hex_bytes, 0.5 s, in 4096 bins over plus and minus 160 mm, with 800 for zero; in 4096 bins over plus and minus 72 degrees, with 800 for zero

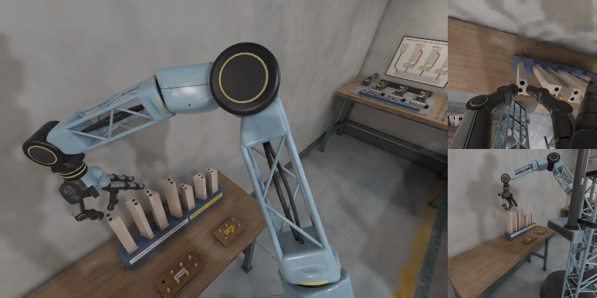R -386 571 383, 4 100 3, 60 -5 80, 14, tips 0 -20 176, 30 125 157, 0 18 178, -30 124 157. Base. Camera 909, 0 64 77, 100 0 0

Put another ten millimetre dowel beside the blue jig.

43C84B8CC7F280E80BE42800800800800800800800800800800800800800800800
